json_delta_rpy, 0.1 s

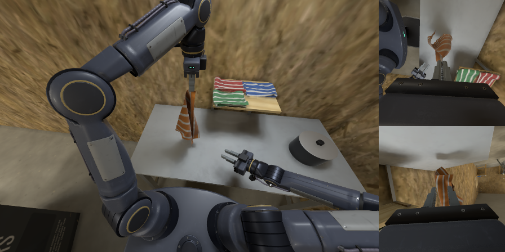R 362 -137 175, 50 80 -34, -85 53 0, 28. L 457 58 501, 0 0 -100, 100 9 0, 2. Base. Head 8 52. Camera 47 9 790, 61 9 -79, 14 -99 0

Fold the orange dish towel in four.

{"left": {"grip": 0.01}}
